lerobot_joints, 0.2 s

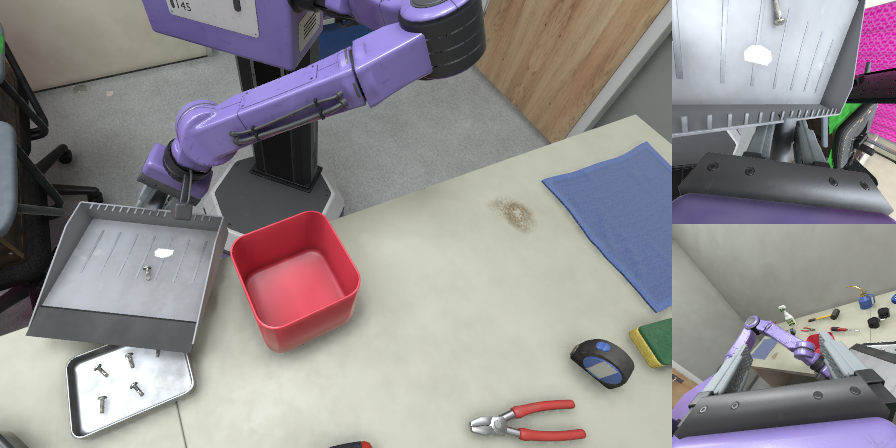R joints 87 73 122 127 139 42 -27, 401 -73 450, 17 98 -7, 92 -18 -36, 94. L joints -64 134 -129 119 86 32 78, 482 60 82, 27 -54 -80, 23 -77 60, 30. Torso joints 643. Camera 745 466 648, -52 -15 -84, -35 93 5
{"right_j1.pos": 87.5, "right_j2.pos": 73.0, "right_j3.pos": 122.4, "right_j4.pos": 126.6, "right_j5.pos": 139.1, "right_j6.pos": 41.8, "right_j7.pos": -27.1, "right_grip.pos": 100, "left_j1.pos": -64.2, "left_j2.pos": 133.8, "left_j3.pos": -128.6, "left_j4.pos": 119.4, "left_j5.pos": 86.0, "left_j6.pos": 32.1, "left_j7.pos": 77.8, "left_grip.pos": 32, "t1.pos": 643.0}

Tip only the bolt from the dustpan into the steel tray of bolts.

{"right_j1.pos": 87.4, "right_j2.pos": 73.1, "right_j3.pos": 122.5, "right_j4.pos": 126.7, "right_j5.pos": 139.2, "right_j6.pos": 41.8, "right_j7.pos": -27.3, "right_grip.pos": 100, "left_j1.pos": -66.5, "left_j2.pos": 135.1, "left_j3.pos": -130.7, "left_j4.pos": 118.7, "left_j5.pos": 81.1, "left_j6.pos": 28.3, "left_j7.pos": 82.3, "left_grip.pos": 0, "t1.pos": 643.3}
